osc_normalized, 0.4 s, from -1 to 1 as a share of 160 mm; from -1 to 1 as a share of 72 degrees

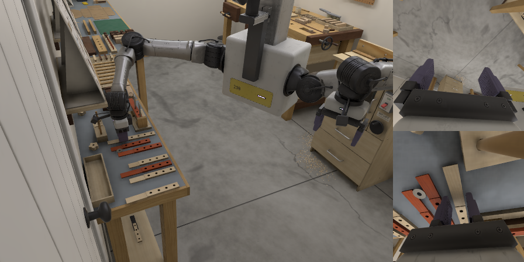R 517 -349 26, 0 0 -100, -46 -89 0, 32. L 322 410 316, 0 0 -100, 0 -100 0, 94. Base. Camera 1080 531 784, -62 -52 -59, -65 76 2

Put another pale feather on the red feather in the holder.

[-0.002, 0.004, -0.064, 0.000, 0.000, 0.000, 1.00, 0.000, 0.000, 0.000, 0.000, 0.000, 0.000, -1.00, 0.000, 0.000, 0.000]
